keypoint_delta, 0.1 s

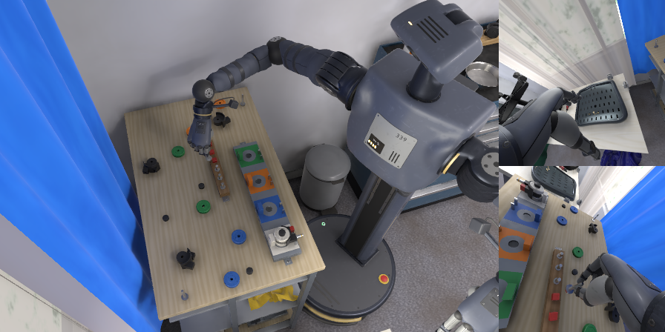R -149 1081 820, 0 100 7, -15 7 -99, 0, tips 15 38 124, 16 57 125, 6 44 65, -10 42 58, -22 41 52. L 405 799 190, 0 100 0, 75 0 66, 96, tips 15 12 123, 21 -106 124, 4 -106 125, -13 -107 122, -28 -104 102. Base. Camera 1199, 0 82 57, 100 0 0

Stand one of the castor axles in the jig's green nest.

R551491514496500508502501499t501506498i501494498m500500501r500500500l501500501 L500500500 B500500500
